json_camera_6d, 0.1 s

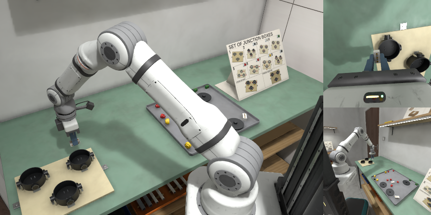R -342 128 1035, 0 79 61, 47 54 -70, 17. Base. Camera 824, 0 -80 -60
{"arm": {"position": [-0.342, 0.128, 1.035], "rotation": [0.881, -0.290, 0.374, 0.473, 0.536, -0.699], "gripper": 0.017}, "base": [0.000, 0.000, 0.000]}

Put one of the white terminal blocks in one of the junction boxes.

{"arm": {"position": [-0.386, 0.152, 1.004], "rotation": [0.871, -0.296, 0.392, 0.491, 0.533, -0.689], "gripper": 0.000}, "base": [0.000, 0.000, 0.000]}
